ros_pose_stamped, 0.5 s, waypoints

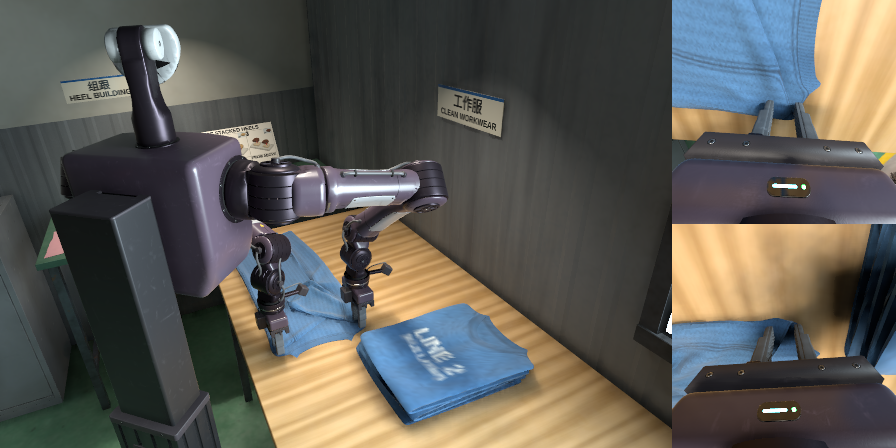R 381 -267 18, 0 0 -100, -74 -67 0, 29. L 217 -95 20, 0 -1 -100, -74 -68 0, 29. Base. Camera -629 -617 842, 84 33 -44, 34 -94 -6
right_pose: {position: {x: 0.3807, y: -0.2674, z: 0.0180}, orientation: {x: -0.914, y: 0.405, z: -0.001, w: 0.000}}
right_gripper: {position: 0.0287}
left_pose: {position: {x: 0.2170, y: -0.0951, z: 0.0202}, orientation: {x: 0.915, y: -0.403, z: 0.002, w: 0.002}}
left_gripper: {position: 0.0290}
base: {forward: 0.0000, left: 0.0000, turn_left: 0.000}

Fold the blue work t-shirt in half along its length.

right_pose: {position: {x: 0.3806, y: -0.2679, z: 0.0129}, orientation: {x: -0.914, y: 0.405, z: -0.002, w: 0.000}}
left_pose: {position: {x: 0.2169, y: -0.0949, z: 0.0185}, orientation: {x: 0.915, y: -0.403, z: 0.002, w: 0.002}}
base: {forward: 0.0002, left: 0.0001, turn_left: 0.000}
